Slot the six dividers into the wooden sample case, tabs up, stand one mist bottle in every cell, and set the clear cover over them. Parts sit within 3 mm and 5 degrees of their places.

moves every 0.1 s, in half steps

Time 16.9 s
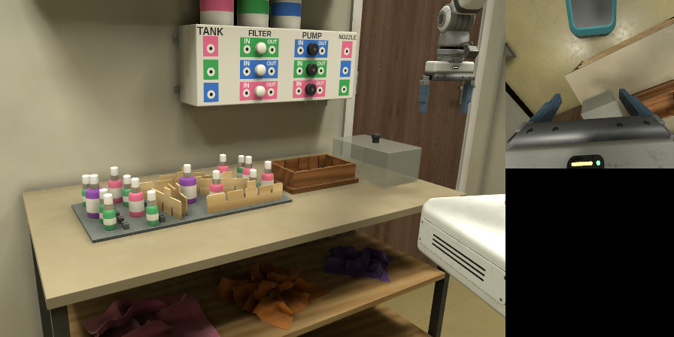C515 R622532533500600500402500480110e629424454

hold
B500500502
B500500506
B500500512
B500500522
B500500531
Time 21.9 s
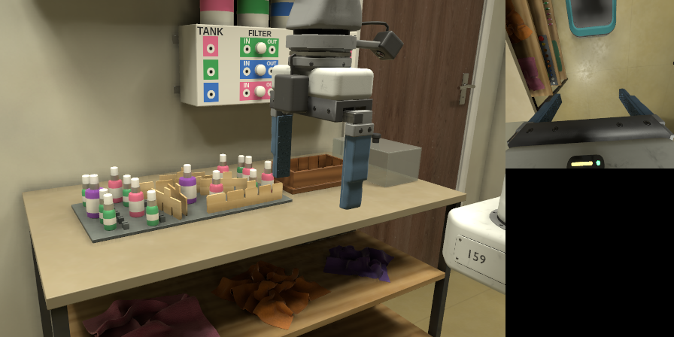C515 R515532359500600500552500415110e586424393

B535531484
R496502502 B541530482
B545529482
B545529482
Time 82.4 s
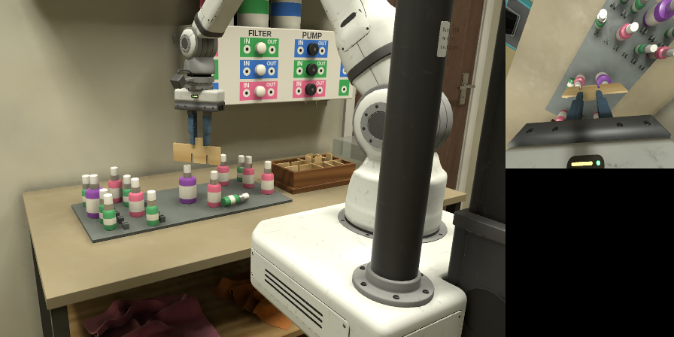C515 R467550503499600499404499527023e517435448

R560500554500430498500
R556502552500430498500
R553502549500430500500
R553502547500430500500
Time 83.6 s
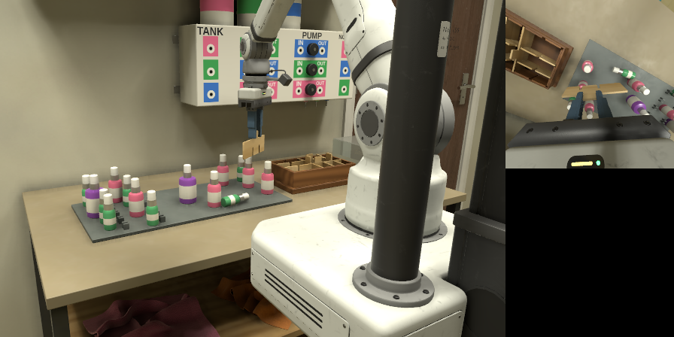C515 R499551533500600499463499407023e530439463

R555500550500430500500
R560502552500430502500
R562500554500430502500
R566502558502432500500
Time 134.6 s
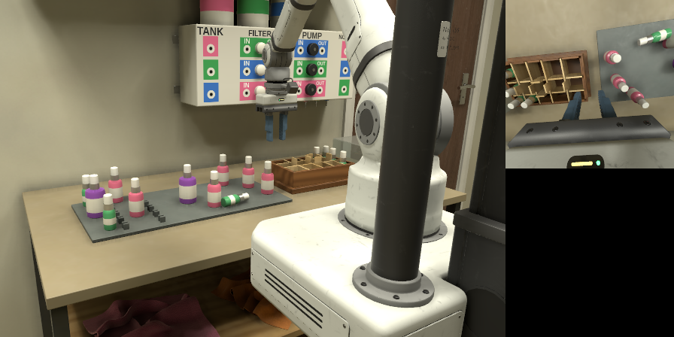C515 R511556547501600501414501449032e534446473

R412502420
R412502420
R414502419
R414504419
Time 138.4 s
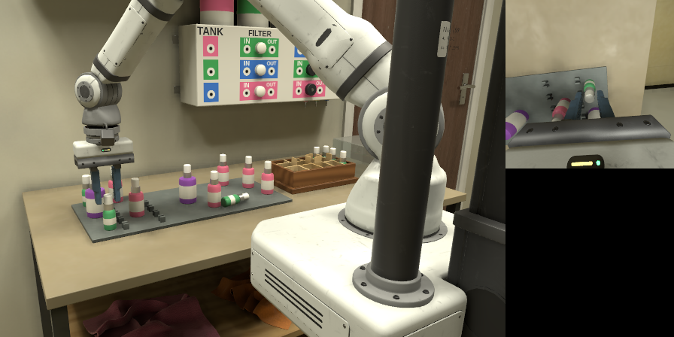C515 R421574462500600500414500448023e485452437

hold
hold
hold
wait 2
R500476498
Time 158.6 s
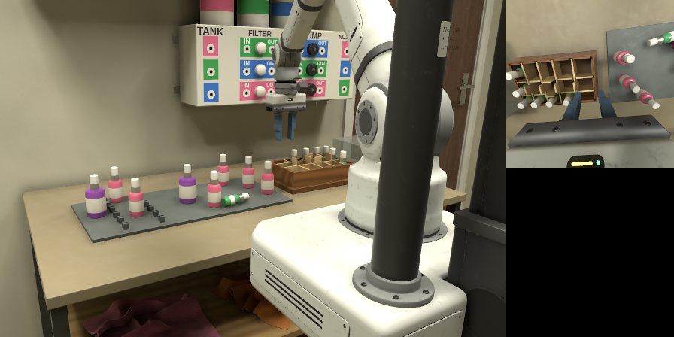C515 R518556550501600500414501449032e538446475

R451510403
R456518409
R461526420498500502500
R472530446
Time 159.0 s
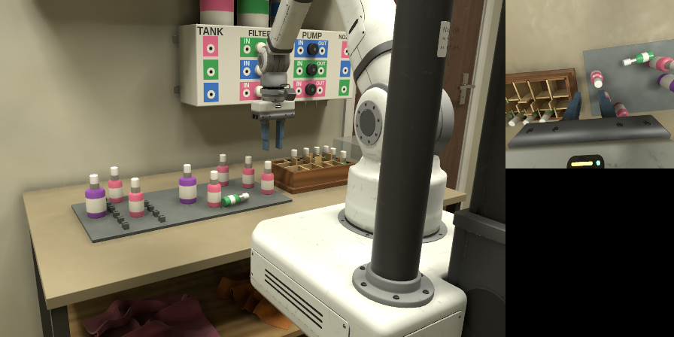C515 R509560531500600500414500449032e534440466

R484528469
R495518486
R500506496
hold
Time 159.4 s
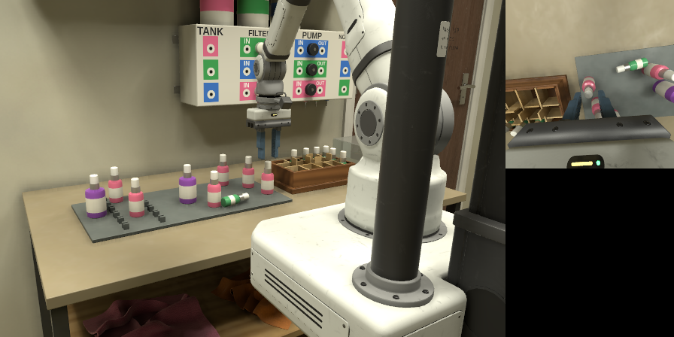C515 R507564527500600500414500449032e532440465

hold
hold
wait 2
R498516504
R499532508
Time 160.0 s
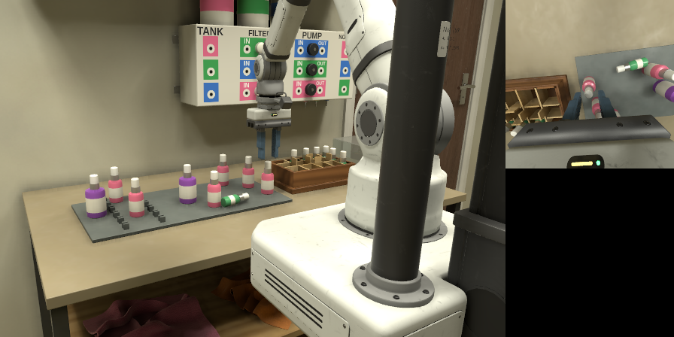C515 R507565527500600500414500449032e532440466

R499536508
R500528504
R500514502
R500506500
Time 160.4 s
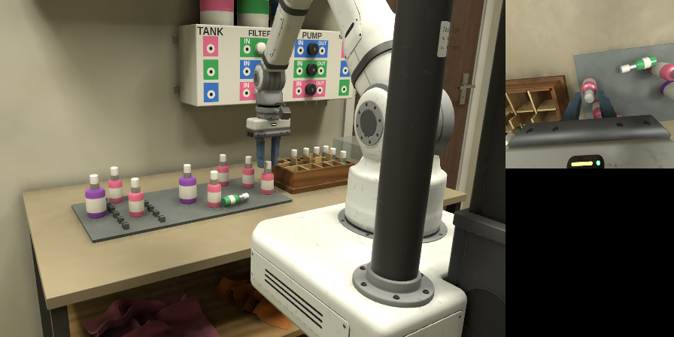C515 R507571528500600500414500449032e531444470

hold
R500500498500500500468
hold
hold
hold
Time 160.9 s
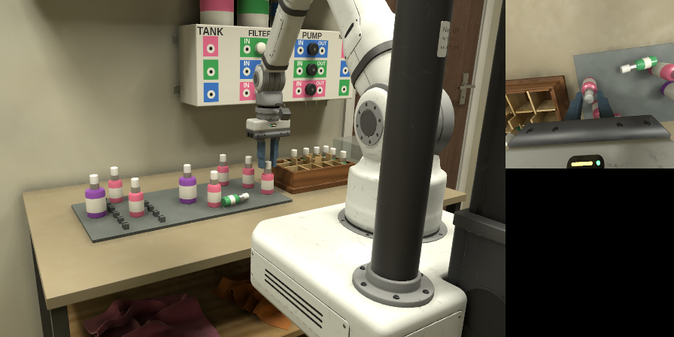C515 R507571528500600500414500449022e531444470

hold
hold
hold
hold
R502476500
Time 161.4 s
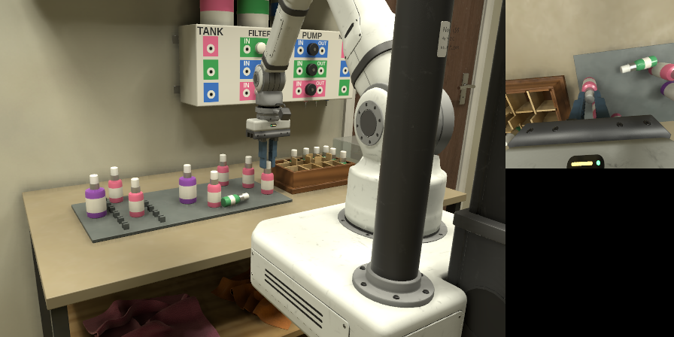C515 R507571528500600499414500449017e531444470

R504452504
R515430515
R530424530
R549430549
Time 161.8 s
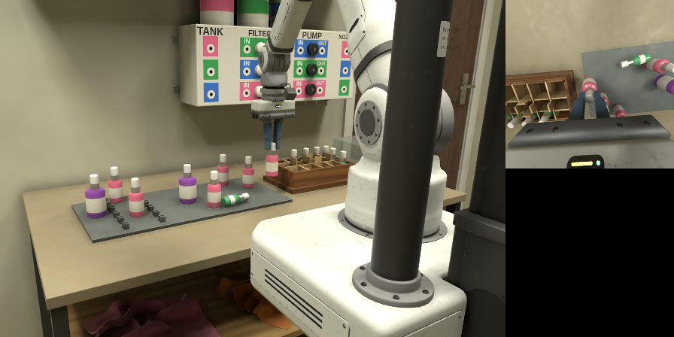C515 R511557532500600500414499449017e534439465

R566442564
R575458575
R579470579
R581476579
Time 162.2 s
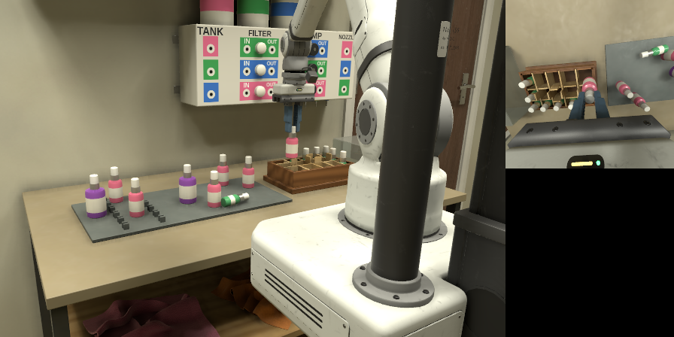C515 R526549548499600499414499449017e542441469

R581476579
R581478579500502498500
R579480579
R577490577
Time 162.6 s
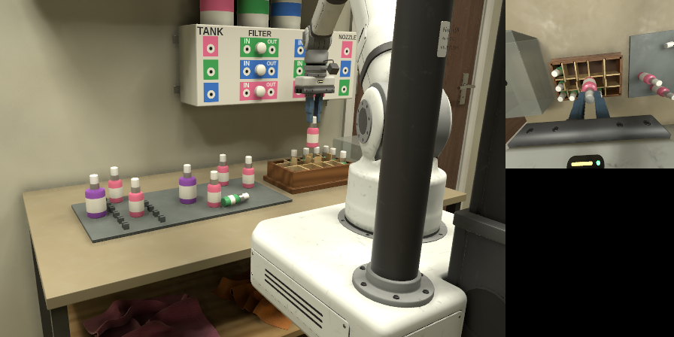C515 R542544564500600499414499449017e549448478

R571500569
R549514549
R528520530
R513516511
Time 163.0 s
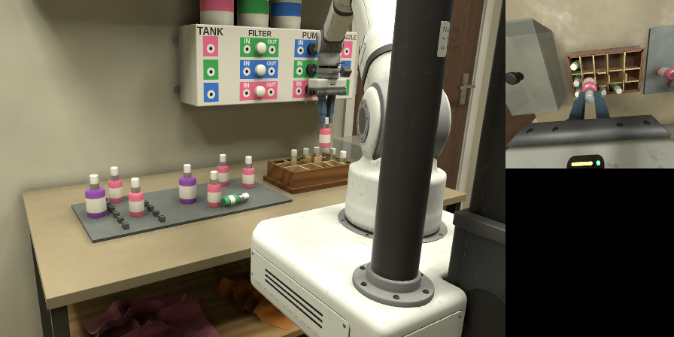C515 R552547573500600499414500449017e553456486

hold
hold
hold
hold
hold
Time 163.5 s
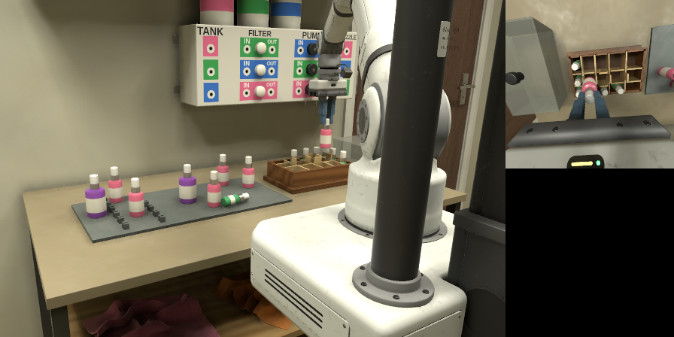C515 R552548573500600499414500449017e554456486

hold
R498516502498498500500
R498532502498498502500
R498540502
R500532500
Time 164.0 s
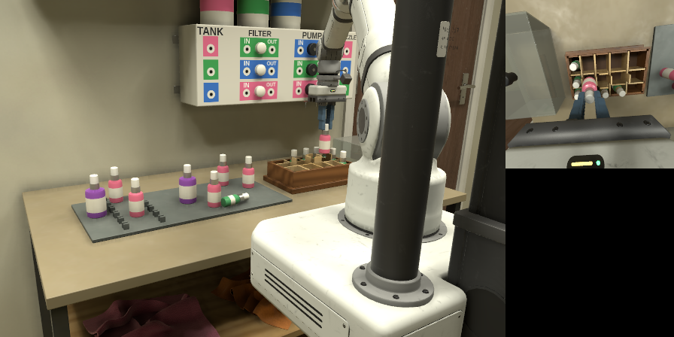C515 R552553574499600498414499448017e554459488

R500526500
R500526500
R500526500
R500526498
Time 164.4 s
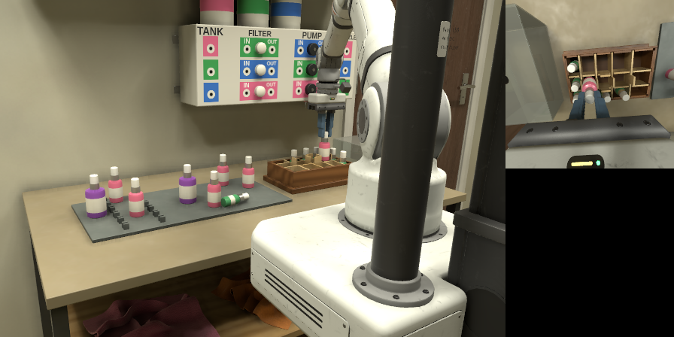C515 R552558574499600498414499449017e554461490

R500528500
R500530500
R500532500
R500530500
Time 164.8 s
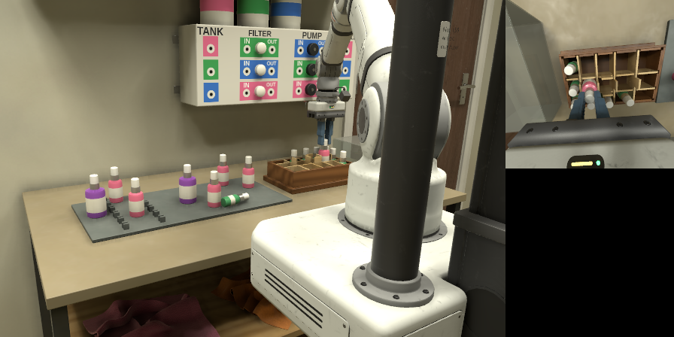C515 R552565574499600498414499449017e554463492

R500526500
R500520498
R500510498
R500502500
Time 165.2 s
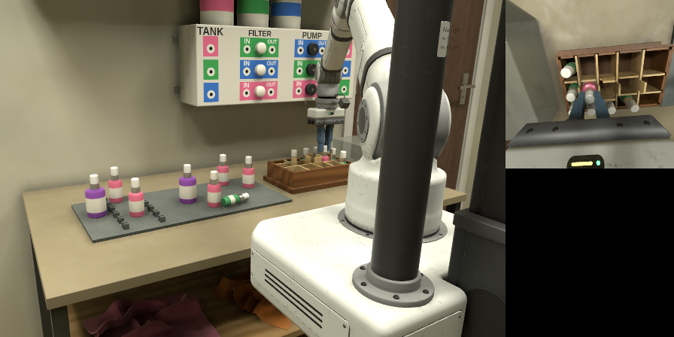C515 R552569573499600498414499449017e554465493

hold
hold
R500500500500500500510
R500500500500500500508
hold
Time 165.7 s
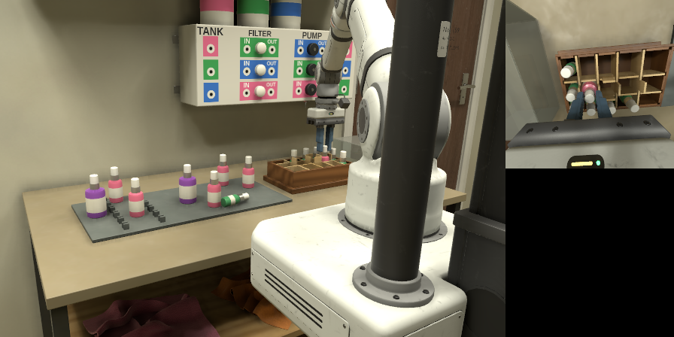C515 R551569573499600498414499449026e554465493

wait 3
R500500500
hold
hold
R500476500
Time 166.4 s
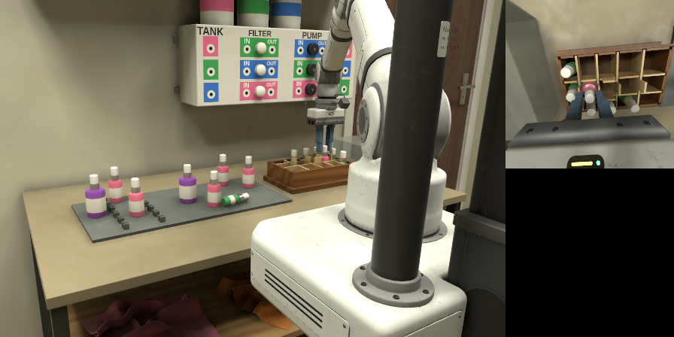C515 R551569573499600498414499449025e554465493

R498450498500500500507
R483430491
R465432480
R435448464
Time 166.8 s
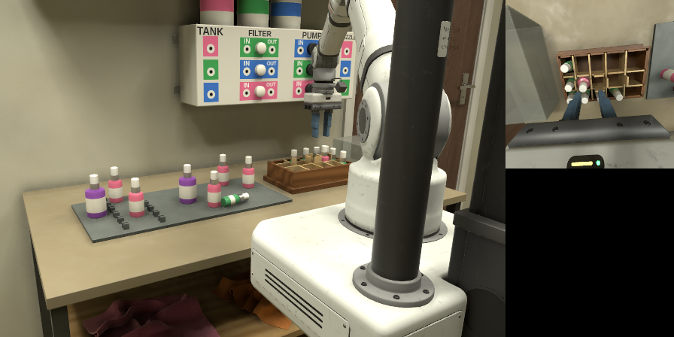C515 R547556571499600498414499449032e552459488

R413468452
R398490443
R394502441502500500500
R396508441
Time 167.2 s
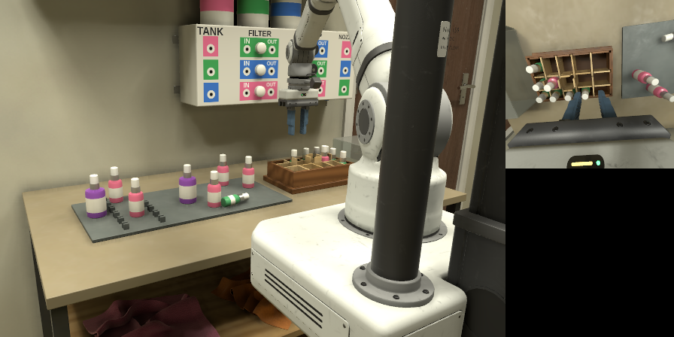C515 R526554559500600499414500449032e543451481

R396510441
R396512443500500500500
R396514443
R402520446
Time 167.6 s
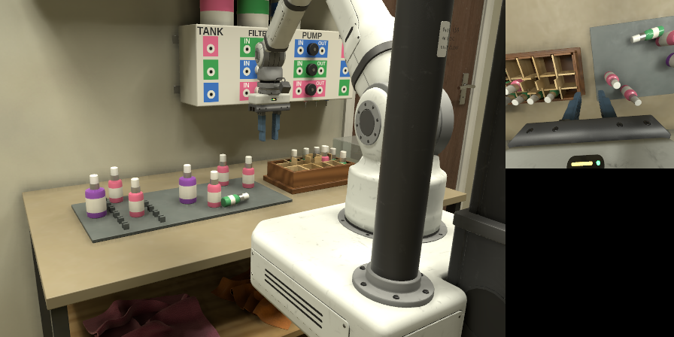C515 R505557547500600500414500449032e533447475

R415528452
R440534466
R465532480
R485520491
